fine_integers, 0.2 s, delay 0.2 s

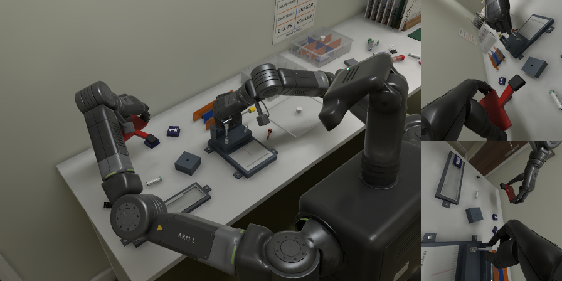R 540 -16 123, 28 -19 -94, 57 82 0, 3, tips 16 33 125, 16 57 126, 7 45 64, -10 42 58, -21 42 52. L 688 222 157, 32 5 -95, -17 98 0, 86, tips 15 7 124, 24 -95 126, 6 -94 125, -10 -43 56, -22 -41 51. Base. Camera -125 517 869, 59 -42 -69, -61 -79 -5
54005,-1606,12341,8412,26800,-1459,278,1559,3321,12484,1579,5696,12621,656,4501,6449,-966,4209,5753,-2135,4155,5246,68830,22177,15691,-2465,27987,359,8622,1456,667,12421,2432,-9488,12565,608,-9422,12548,-1028,-4270,5616,-2200,-4136,5104,0,0,0

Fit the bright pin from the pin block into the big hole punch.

53940,-1535,11887,8397,26813,-1507,0,1686,4301,12202,1706,4690,12298,655,4495,6428,-973,4226,5729,-2042,4070,5310,68842,22190,15749,-2462,27990,368,7145,1590,-3934,12329,2280,-6806,12534,590,-7082,12229,-1062,-4218,5595,-2133,-4052,5175,5,-9,0
